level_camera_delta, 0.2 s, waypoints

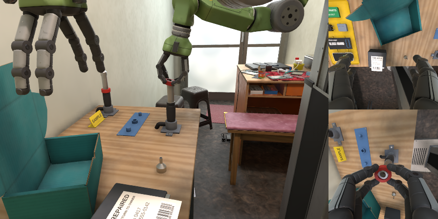R 16 184 763, -23 97 5, 95 24 -22, 16, tips 19 -16 145, 18 15 145, -18 15 145, -18 -16 145. L -159 72 362, 0 100 0, 23 0 97, 126, tips 18 74 147, 18 -74 147, -18 -74 147, -18 74 147. Base. Camera 374, -1 36 93, 100 3 0

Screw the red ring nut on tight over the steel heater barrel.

R500502501497500488485t500509496i501485494m501487495r501517493 L500500500
